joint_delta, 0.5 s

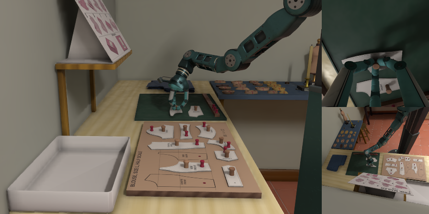R joints -12 43 50 41 -91 81, 598 184 34, 13 5 -99, 34 -94 0, 8, tips 0 -11 151, 12 7 152, -10 6 152. Torso joints 673. Base. Camera -716 971 455, 85 -46 -27, -47 -88 0

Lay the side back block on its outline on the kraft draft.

R465528583488376483492t500508496i488494493m512493493 B500500500
